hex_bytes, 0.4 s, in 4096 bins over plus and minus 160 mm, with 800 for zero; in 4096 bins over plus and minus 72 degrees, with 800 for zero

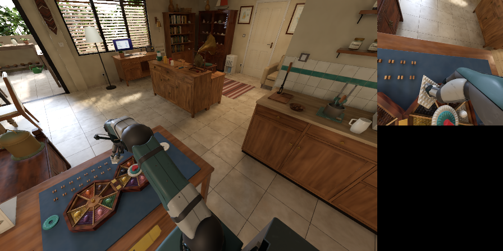R -427 679 549, -4 84 -55, -6 54 84, 0, tips 51 48 116, 20 47 121, 5 40 64. Base. Camera 1650, 0 61 79, 100 0 0

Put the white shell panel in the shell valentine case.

87E3D0AE686F946B44FFF800800800800800800800800800800800800
